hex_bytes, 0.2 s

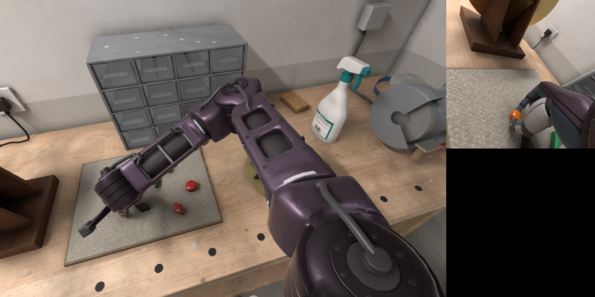R -257 500 270, 0 100 0, -74 0 68, 7, tips 13 24 104, 13 50 105, 6 37 58, -8 34 52, -17 33 47. Base. Head -43 46. Camera 1407, 0 72 69, 100 0 0

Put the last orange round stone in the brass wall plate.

7FB80076D800800800FFF8008008008008008008008017ED8017FF7ED7F88007EC800800800800800
